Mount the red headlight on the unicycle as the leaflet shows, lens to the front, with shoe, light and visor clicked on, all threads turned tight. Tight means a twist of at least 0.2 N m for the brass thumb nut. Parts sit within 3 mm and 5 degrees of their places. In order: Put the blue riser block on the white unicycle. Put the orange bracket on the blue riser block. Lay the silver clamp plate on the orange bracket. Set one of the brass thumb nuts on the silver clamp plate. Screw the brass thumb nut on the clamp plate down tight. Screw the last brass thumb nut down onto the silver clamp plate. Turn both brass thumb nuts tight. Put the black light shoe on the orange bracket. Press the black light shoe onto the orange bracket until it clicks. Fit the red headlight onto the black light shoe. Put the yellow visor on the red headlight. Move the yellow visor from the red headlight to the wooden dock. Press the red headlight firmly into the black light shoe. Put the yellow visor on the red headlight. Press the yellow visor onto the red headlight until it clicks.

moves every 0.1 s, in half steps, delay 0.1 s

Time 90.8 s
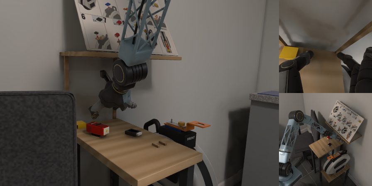C509 R466557456463563568575477562074t500450676i530622659m500548678r470622659e527425342

R523504491
R537502486
R551500481
R559500480
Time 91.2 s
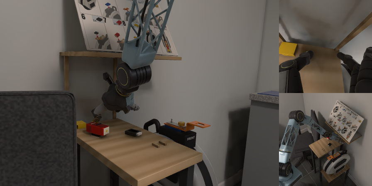C509 R470558454463563568575477562074t500450676i530622659m500548678r470622659e528423343

R562500478e518472503
R562500478
R562500478
R561500480
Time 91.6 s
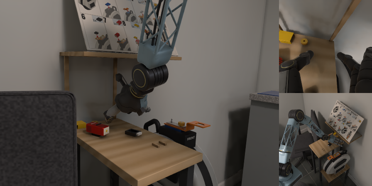C509 R482558450463563568575477562074t500450676i530622659m500548678r470622659e532417344

R561502480
R560502478
R562502478e514482503
R561502480e514484501
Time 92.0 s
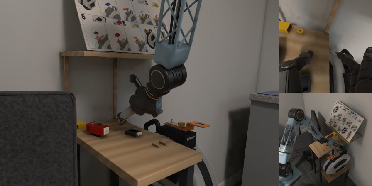C509 R495558445463563568575477562074t500450676i530622659m500548678r470622659e536412346

R560500478
R561500480
R562500478
R557502480
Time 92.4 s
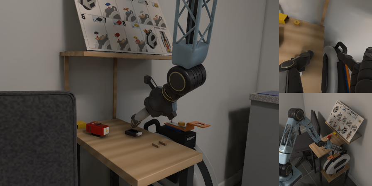C509 R507558441463563568575477562074t500450676i530622659m500548678r470622659e539408347

R551502481
R535502488
R516500495
hold
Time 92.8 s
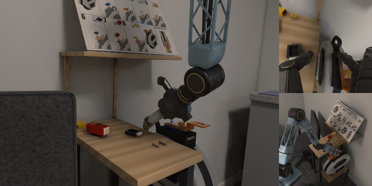C509 R518558437463563568575477562074t500450676i530622659m500548678r470622659e542406349

R500500500
hold
R487494507e496500494
R469486520500500502500e500496496
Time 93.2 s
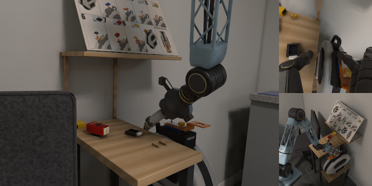C509 R518558437463563568575477562074t500450676i530622659m500548678r470622659e542406349

R442482530498498502500e502498500
R417484537498496502500
R401486540498496502500
R395490537498496502500
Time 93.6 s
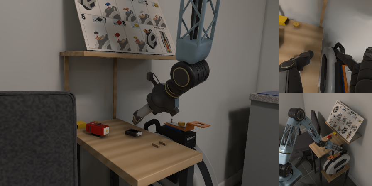C509 R505555443461563567574479563074t500450676i530622659m500548678r470622659e542406349

R395492537498496502500
R393494537498496504500e479528509
R395494535498496504500e477532511
R404498534498496502500e479532513
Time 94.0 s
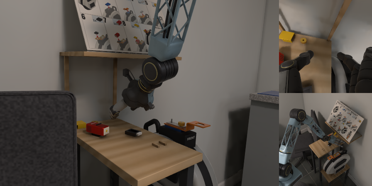C509 R483554451459564565573481565074t500450676i530622659m500548678r470622659e538410350

R420498527498496502500e483528513
R443502520e487524511
R467500512e493514508
Re498506506
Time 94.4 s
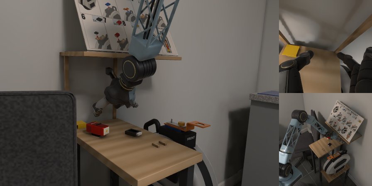C509 R468554456457564563572482567074t500450676i530622659m500548678r470622659e534417352

hold
hold
R500502498
R496514496502506496500
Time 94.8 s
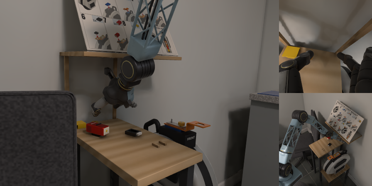C509 R467554457457564563572482567074t500450676i530622659m500548678r470622659e534417353

R494524494506510494500
R493524491508510495500
R498518498
Re485518481
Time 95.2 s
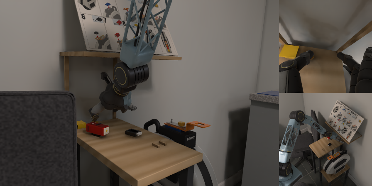C509 R466558456462563568575478562074t500450676i530622659m500548678r470622659e527424344

R502506502
R502506500
hold
hold
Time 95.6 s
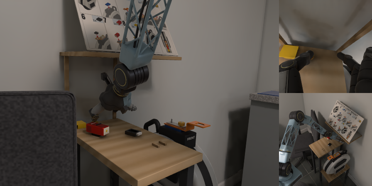C509 R466558456462563568575478562074t500450676i530622659m500548678r470622659e526425343

R508506497
R518506493
R537506488
R549506483
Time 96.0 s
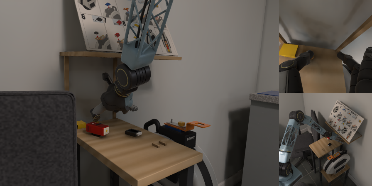C509 R468558455462562568576479562074t500450676i530622659m500548678r470622659e527425343

R557506480
R559506480
R561506480
R561506480e514480499
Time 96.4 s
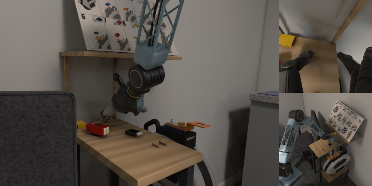C509 R479558451462562568576479562074t500450676i530622659m500548678r470622659e530419344

R561506480e512482497
R559506480e512482499
R559506480e512482501
R559506480e512484501
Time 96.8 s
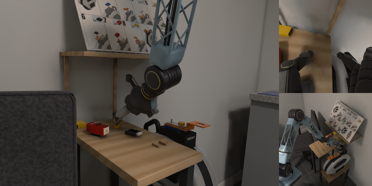C509 R491558447462562568576479562074t500450676i530622659m500548678r470622659e533415344

R560506478e512484501
R562506478t500499499e512486503
R562508478e512486503
R559508480e510488503
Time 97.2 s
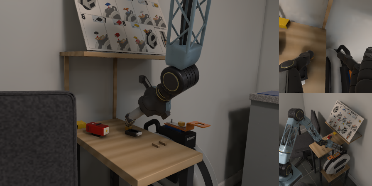C509 R502558443462562568576479562074t500450676i530622659m500548678r470622659e537411345

R559506480e508490503
R559506480
R555506482t500500501
R547506485
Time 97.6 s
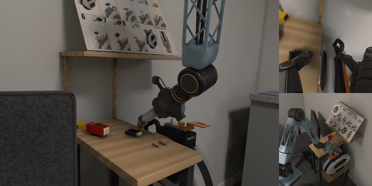C509 R513558439462562568576479562075t500449675i530622659m500548678r470622659e539408347

R529506490t500501501
hold
R504508498
hold
R504504498
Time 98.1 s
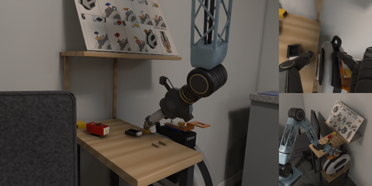C509 R518558437461562568576479562074t500450676i530622659m500548678r470622659e541407348

R507490492
R509476487500498494500t500502500i500503497m500497498r500503498
R507466484495492492500t500505494m500493492
R503472486489486487500t500508489m500491487
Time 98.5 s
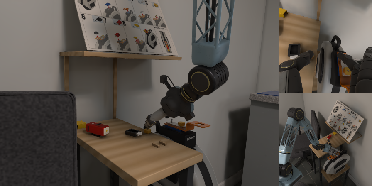C509 R519556436462563568575478562073t500450676i530622659m500547677r470623659e543404347

R495484492481478481500t500510485i500503497m500491486
R486496493478472476500t500510487m500491490
R486502497476470474500t500509491m500495495
R488504497480474477500m500497499e555474550
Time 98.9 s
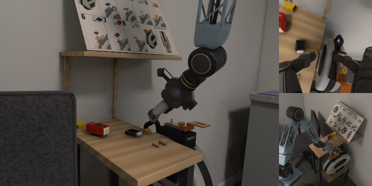C509 R518553433462574555563477574048t500462662i530621660m500534662r470625657e554394351

R488502497483478479500t500504499m500496500e543482543
R488502495485482481500t500500503m500498499
R490502499485484483500t500499505i500502498m500489496r500496503
R490506499485484483500t500501501i500505496m500499500r500501500
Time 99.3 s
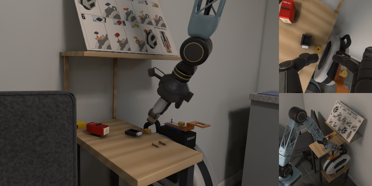C509 R515554431467586539547479586038t500468657i530621661m500530660r470625657e563390360

R488504499487482481500t500502499m500501501r500501499
R486504497487480479500
R484506497485480477500
R484508499485482477500e528518564
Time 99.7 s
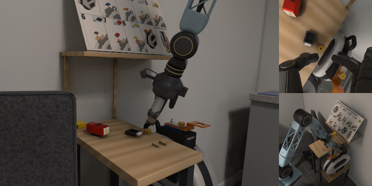C509 R513555431475593528533481593035t500469658i530623659m500528660r470624657e572390372

R482508499485480477500e509524549
R476512494484478473500e487532539
R474514496484480473500e478540535
R482512499489488481500e482528523
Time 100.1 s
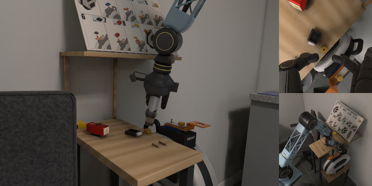C509 R510556430488598515516487598035t500469658i530624658m500528660r470624657e575394382

hold
hold
hold
hold
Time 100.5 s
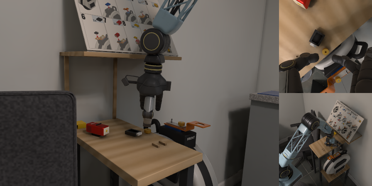C509 R508558430496599510510490599035t500469658i530624658m500528660r470624657e572398385

R500502502
R502514502502500500500
R502530504
R500534504
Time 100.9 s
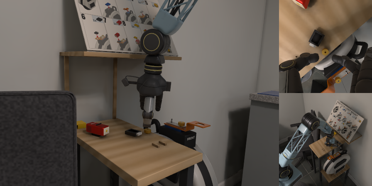C509 R508559430496599511510490599035t500469658i530624658m500528660r470624657e572399385

R500532504
R500526504
R500524502
R500514502
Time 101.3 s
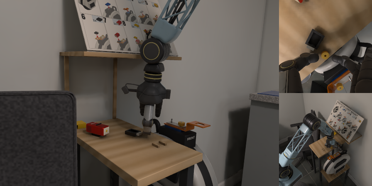C509 R508566431496599511510490599035t500469658i530624658m500528660r470624657e568403387

R500506500
R500500500
Rt500502499i500501499m500499500
Rt500505500m500495500
Rt500508500m500492500
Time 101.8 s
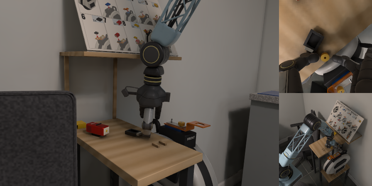C509 R508568431496599511510489599035t500470658i530623658m500528660r470624657e567404388

Rt500510500m500490500
Rt500500499m500499499r500500501
Rt500500499i500499500m500497498r500496503
Rt500502497i500495504m500493496r500493506
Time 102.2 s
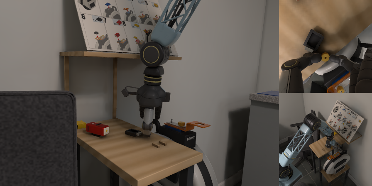C509 R508568431496599511510489599021t500477658i530623659m500521660r470625657e567404388

Rt500504498i500493506m500492497r500492506
Rt500506498i500494505m500492497r500492506
Ri500495504r500492506
Ri500495503r500492505
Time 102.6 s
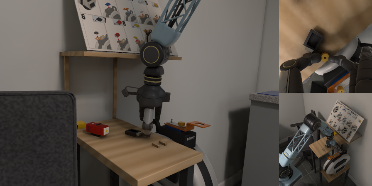C509 R508568431496599511510489599018t500477657i530614666m500518658r470616664e567404388

Rt500505498m500492497r500492505
Ri500499501r500492505
R500498500t500505498r500492505
R500484500m500491497r500492504
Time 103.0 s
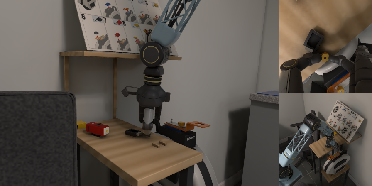C509 R508567431496599511510489599018t500478657i530604673m500519659r470606670e567404388

R502470500t500506498r500492504
R508462505502504500500r500493503
R517462511502508500500i500501499m500491495
R538466527502516500500
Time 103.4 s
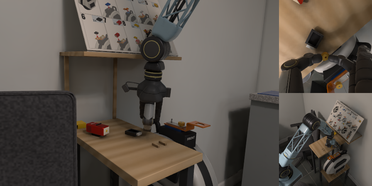C509 R508563431496599512511489599015t500479657i530607671m500518660r470597675e570401386

R561470542502524500500
R577476553504528498500
R579480555504528498500e530482502
R573486551504526498500e526488506
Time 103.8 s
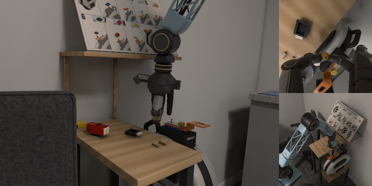C509 R519556439498599514526487596015t500479657i530603674m500518660r470595676e575395384

R567494549504524498500e520494507
R548502537504518498500
R530508526502512498500
R513506513m500490494
